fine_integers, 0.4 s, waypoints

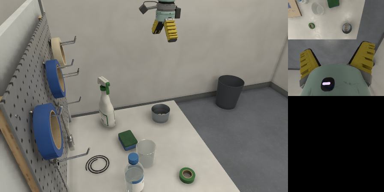R 279 330 478, 5 5 -100, 14 -99 -4, 87. Camera 575 1078 736, -23 -80 -55, -96 28 0
27932,33030,47805,-30907,-2090,-744,8699

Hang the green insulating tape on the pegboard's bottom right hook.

27964,42843,51579,-28105,-8685,-2972,8700
